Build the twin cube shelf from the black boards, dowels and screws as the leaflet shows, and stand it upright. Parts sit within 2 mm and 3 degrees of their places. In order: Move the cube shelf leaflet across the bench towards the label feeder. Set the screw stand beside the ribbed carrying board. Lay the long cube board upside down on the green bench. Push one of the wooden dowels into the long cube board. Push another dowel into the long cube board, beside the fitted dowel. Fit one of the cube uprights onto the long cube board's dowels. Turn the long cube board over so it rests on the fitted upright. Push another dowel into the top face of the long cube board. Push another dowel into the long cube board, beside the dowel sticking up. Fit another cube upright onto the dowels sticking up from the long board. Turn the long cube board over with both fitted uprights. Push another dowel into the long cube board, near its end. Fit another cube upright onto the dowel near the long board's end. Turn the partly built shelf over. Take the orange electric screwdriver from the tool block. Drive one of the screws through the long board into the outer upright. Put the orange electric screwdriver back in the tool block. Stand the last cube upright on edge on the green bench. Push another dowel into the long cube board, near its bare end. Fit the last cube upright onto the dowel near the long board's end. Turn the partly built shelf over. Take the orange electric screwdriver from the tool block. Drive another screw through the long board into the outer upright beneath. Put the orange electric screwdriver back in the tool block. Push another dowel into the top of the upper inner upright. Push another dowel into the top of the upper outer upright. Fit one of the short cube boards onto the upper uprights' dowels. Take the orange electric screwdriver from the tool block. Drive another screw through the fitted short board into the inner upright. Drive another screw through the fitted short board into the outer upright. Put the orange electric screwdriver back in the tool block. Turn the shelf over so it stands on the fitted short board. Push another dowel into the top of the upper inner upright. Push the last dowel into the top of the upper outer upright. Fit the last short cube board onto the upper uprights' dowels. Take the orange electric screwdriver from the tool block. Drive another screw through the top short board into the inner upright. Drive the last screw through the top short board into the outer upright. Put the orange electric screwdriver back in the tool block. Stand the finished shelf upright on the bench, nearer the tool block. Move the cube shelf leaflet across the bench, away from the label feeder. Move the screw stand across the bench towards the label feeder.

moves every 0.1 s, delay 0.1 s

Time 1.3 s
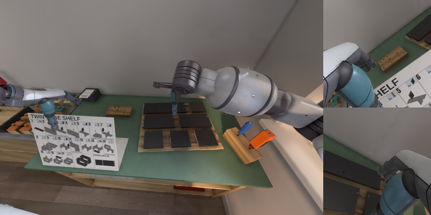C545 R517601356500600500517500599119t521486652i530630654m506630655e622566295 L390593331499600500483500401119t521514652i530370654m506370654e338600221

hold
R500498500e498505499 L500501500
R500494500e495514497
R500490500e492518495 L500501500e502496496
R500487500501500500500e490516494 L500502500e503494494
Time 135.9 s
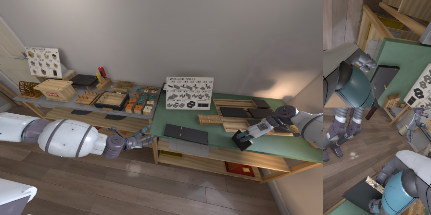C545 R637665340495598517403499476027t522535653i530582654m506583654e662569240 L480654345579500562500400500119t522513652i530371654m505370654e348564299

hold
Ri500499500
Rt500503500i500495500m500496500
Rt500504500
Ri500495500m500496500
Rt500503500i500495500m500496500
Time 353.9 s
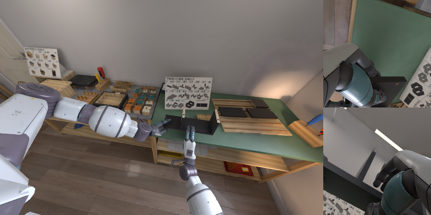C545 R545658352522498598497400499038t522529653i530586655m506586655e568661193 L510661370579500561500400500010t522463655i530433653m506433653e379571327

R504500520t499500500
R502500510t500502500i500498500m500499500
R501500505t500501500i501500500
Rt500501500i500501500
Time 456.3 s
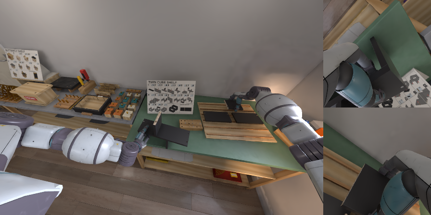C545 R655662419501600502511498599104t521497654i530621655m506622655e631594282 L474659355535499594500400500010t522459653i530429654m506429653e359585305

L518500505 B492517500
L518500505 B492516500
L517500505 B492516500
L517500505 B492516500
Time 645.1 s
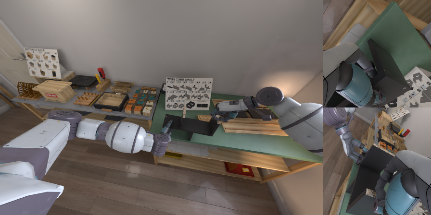C545 R581626349491599506410490542000t523551627i528566633m509556579e657588239 L513660366542498591499400498008t520465655i530437653m506436654e390600322

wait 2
R498519501t504517495i503481491m500500501 L499507502t506455483i499516492m501509495
R498511501t502507500i501492497m500499506 L499505502t505462486i499512494m501506496
R498505502499500500500t501495504i499504501m500498510 L499502502t504466489i499510496m500505497
R499499502t501490505i498509502m500500508 L499500502t503469490i498508496m500505497
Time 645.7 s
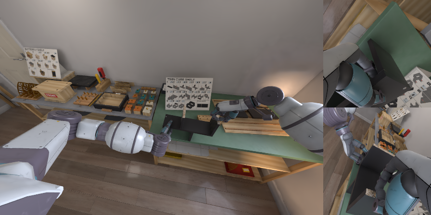C545 R580625348491600505410490542000t523551628i528566633m509555581e657587238 L513660365542498591499400498009t521465655i531436653m506435654e389600322

R500492501t501488505m500501505 L499499501t503472492i499508497m500505497
R500485500t501488505m500500503 Lt503475493
R500479500t500495502m500500503 L500501500t503477493
R500479500t500500501 Lt502480494i500509496
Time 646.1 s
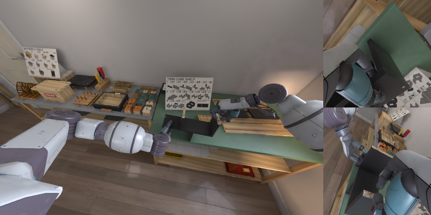C545 R580621347491600505410490542004t524541633i527575635m509555589e657586237 L512659364542499591500400499009t520462654i529432654m506432655e388599320

R500488500t500502499m500500502 Li500510496
Rt500502499 Lt502481495
hold
hold
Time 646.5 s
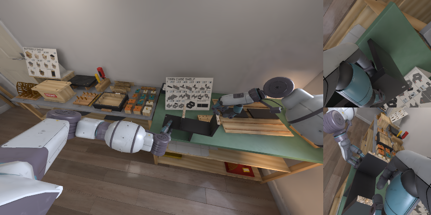C545 R580615348491600505410490542004t524540633i527575635m509554592e658584239 L512659365542499591500400499009t520462654i530432654m506432655e389599321

Lt502481495
hold
R500504499 L499504499
R500505499 L499505498
R500505499 L499505498
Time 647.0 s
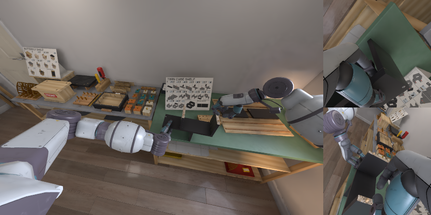C545 R580615348491600505410490542004t524541633i527575635m509554592e658584239 L512659365542499591500400499010t520462655i530432654m506432655e389599321

L500505498
hold
hold
R500493500 L499503498
R500485500 L499502498
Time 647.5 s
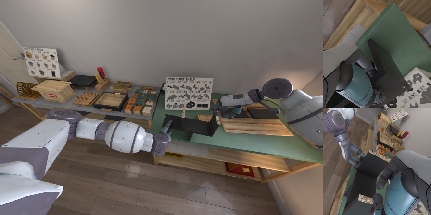C545 R580616348491600505410490542004t524541633i527575635m509554592e658585239 L512659365542499591500400499010t521463655i530433654m506433654e389599321

R500486501e501492503
L500502499
R500500500 L500502499
hold
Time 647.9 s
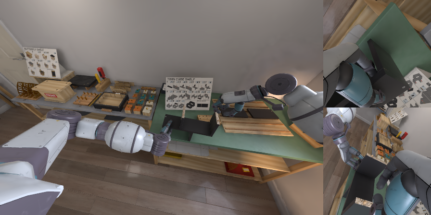C545 R580612348492600505410490542004t524541633i527575635m509554592e658583240 L512660366542499591500400499010t521463655i530433654m506433654e389599321

hold
hold
R500500500
R500499501
hold
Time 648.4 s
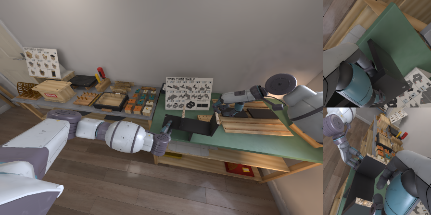C545 R580612348491600505410490542004t524541633i527575635m509554592e658583240 L512660365542499591500400499010t521463655i530433654m506433654e389599321

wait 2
Ri500501501 Lt501481494m500506497
Rt500495507i499508509m499500508
Rt499478518i498526518m498509532
Rt501459520i500544517m497541555
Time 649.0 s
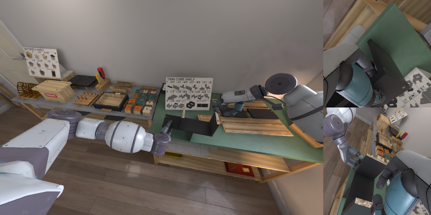C545 R580611348491600505410490542009t524538637i526580641m508554597e658583240 L512660365542499591500400499010t520463654i530433654m506433654e389599321

R500500500t499454512i503540509m498567552
Rt499466502i505524501m499561529
Rt497483497i504512498m500540507
Rm500517499
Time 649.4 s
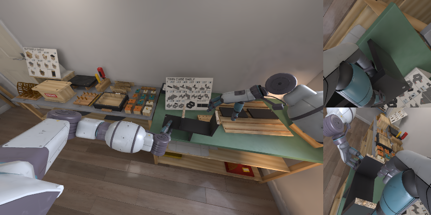C545 R580611348491600505410490542112t523490653i528624655m506618655e658583240 L512660365542499591500400499010t520463654i530433654m506433654e389599321

hold
Rm500503500
Rt500503501i500498501m500498500
R504501503500502500500
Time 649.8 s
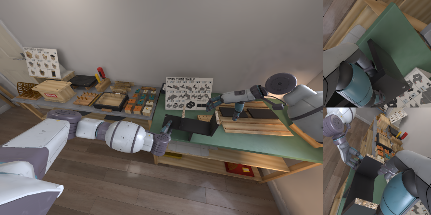C545 R580611348491600505410490542119t522487652i530629654m506630654e658583240 L512660365542499591500400499010t520463654i530433654m506433654e389599321

R510501508500504500500
R520502516499508500500
R528503523499512500500
R535506529499515499500
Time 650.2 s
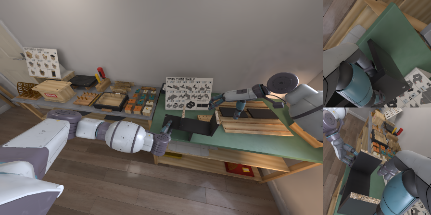C545 R585612353492600504413491549118t522489653i530627654m506627654e658583240 L512660366542499591500400499010t520463654i530433654m506433654e389599321

R539508533499516499500
R540512534499517499500
R540516533500517498500
R539520532500517498500 Lt500480495
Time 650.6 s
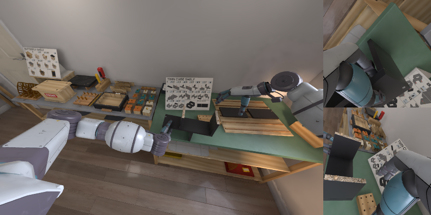C545 R603616368493600504429492570117t522490653i530627654m506627654e657583243 L512660365542499591500400499010t520464654i530433654m506433654e389599321

R538522531500517498500
R537525531500516499500
R536527530500515498500e495506511
R535530530500515498500e494507512
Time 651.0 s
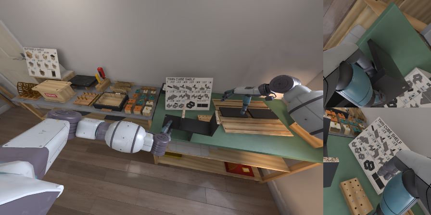C545 R617625379495600504444494583117t522490653i530627654m506627654e655586246 L512660365542499591500400499010t520463655i530433654m506433654e389599321

R536531529500515498500e492508514
R535530529500515498500
R535530529500516498500
R535531529500516498500
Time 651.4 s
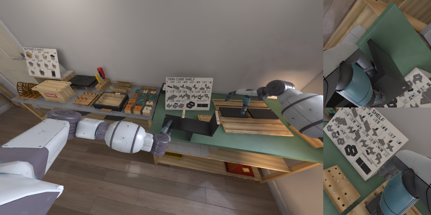C545 R633638392497600503465496594117t522490653i530627654m506627654e651590254 L512660365542499591500400499010t520464655i530434654m506433654e389599321

R536530530500515498500
R536529531500515498500
R536528531500516498500
R535528530500516498500
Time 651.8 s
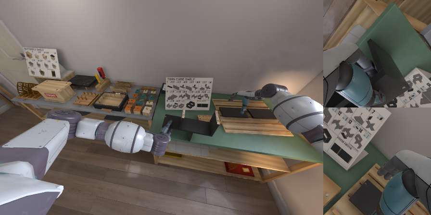C545 R646648403498600502483497599117t522490653i530627654m506627654e646593262 L512660365541499591500400499010t520464655i530434654m506433654e389599321

R534528529500515498500
R527531523500512498500
R519532517500509498500
R511530509
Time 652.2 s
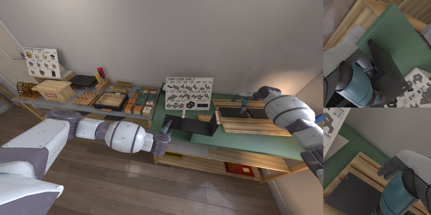C545 R659662414499600501503499600117t522490653i530627654m506627654e634595278 L512660365542499591500400499010t520464655i530434654m506433654e389599321

R505525504501502498500
R502517501
R500509501
R500502501
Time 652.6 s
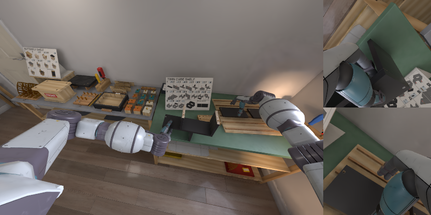C545 R661669415500600502505498600117t522490653i530627654m506627654e631597281 L512660365542499591500400499010t520464655i530434654m506433654e389599321

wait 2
Li499510496
hold
R500503500
R501506501
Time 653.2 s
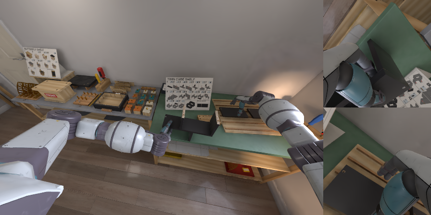C545 R661670415500600502505498600117t522490653i530627654m506627654e631597281 L512660365542499591500400499010t520464655i529434654m506433654e389599321

R501510502499501500500
R501512503
R500515502500501499500
R501516501500501499500
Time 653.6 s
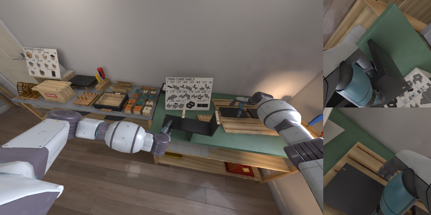C545 R661674416500600501506499600117t522490653i530627654m506627654e628598283 L512660365542499591500400499010t520464655i529434654m506433654e389599321

R501515500
R500513501
R500511500
R500508500
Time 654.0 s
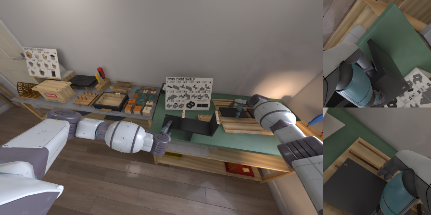C545 R661679416501600501507499600117t522490653i530627654m506627654e625599285 L512660365542499591500400499010t520464655i529434654m506433654e389599321

R500504500
R500502500
hold
R500501500
hold
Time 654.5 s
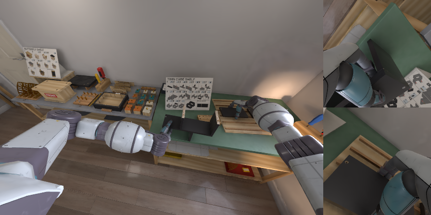C545 R661681416501600501507499600117t522490653i530627654m506627654e624599286 L512660365542499591500400499010t520464655i529434654m506433654e389599321

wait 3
Rt500505500i500498500m500496500
Rt500507500i500496500m500494500
Ri500496500m500494500
Rt499499500i500495500m500494500
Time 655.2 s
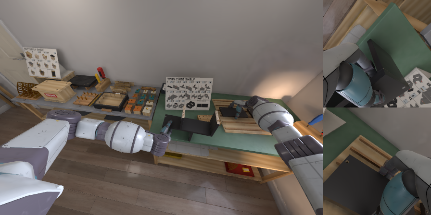C545 R661681416501600501507499600109t522494653i530624655m506623654e624599286 L512660365542499591500400499010t520464655i529434654m506433654e389599321

Rt499508502i500496501m500497501
Rt500527503i500487503m500493501
Rt502545500i500478503m500488500
Rt502548498i500472503m500484500
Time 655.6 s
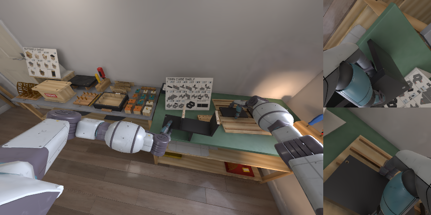C545 R661681416501600501507499600104t521498654i530622655m506622655e624599286 L512660365542499591500400499010t520464655i529434654m506433654e389599321

Ri499471502
Rm500483499
hold
Rm500483500
hold
R500499500
R500497500
R500492501e507496496
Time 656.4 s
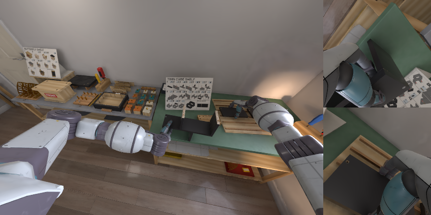C545 R661681416501600501507499600104t521498654i529622655m505622654e624599286 L512660365542499591500400499010t520464655i529434653m506433654e389599321

R500484501e511493494
R500475500e514492491
R499466499
R494461497
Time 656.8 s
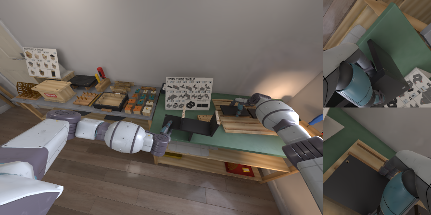C545 R661673416501600501507499600104t521498654i529622655m505622654e628597283 L512660365542499591500400499010t520464655i529434653m506433654e389599320

R487461494500501500500
R476465490 Lt500480495i500509496m501504498
R465469486500501501500
R458472484500502501500
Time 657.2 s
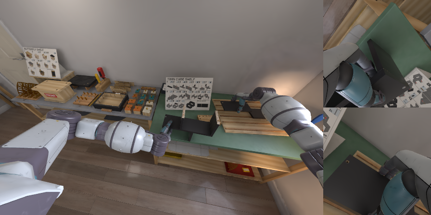C545 R654658413502600502508498600104t521498654i529622655m505622654e636595275 L512660365542499591500400499010t520464655i529434653m506433654e389599321

R455474483
R454474483499501501500e512495483
R455472483499501501500
R455470483499502501500
